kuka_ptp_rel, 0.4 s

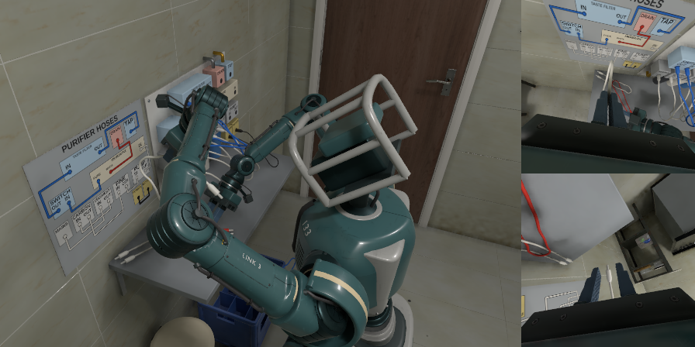R joints 118 48 -128 117 123 -19 161, 456 -63 993, 25 73 -64, -89 43 13, 28. L joints 134 19 -91 89 97 -88 66, 485 22 1271, 62 -6 -79, -9 -100 1, 5. Torso joints 371. Base. Camera -21 691 1763, 31 -77 -56, -93 -38 1

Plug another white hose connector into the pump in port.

R: PTP_REL {A1 -2.69, A2 -3.06, A3 2.59, A4 -3.58, A5 1.89, A6 0.08, A7 -0.22}
L: PTP_REL {A1 0.01, A2 -0.14, A3 -0.01, A4 -0.10, A5 0.00, A6 -0.02, A7 0.02}
L: GRIP(0.0)
